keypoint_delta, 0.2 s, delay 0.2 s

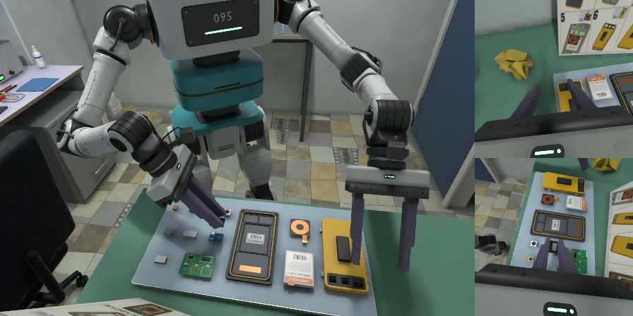R -72 510 433, 54 83 -10, -18 0 -98, 21. L 229 496 308, -12 77 -62, -98 0 18, 70. Base. Camera 585, -3 62 78, 100 6 0

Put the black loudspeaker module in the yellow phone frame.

R563513533500499495501499504 L500500500500499500500500500 B500500500
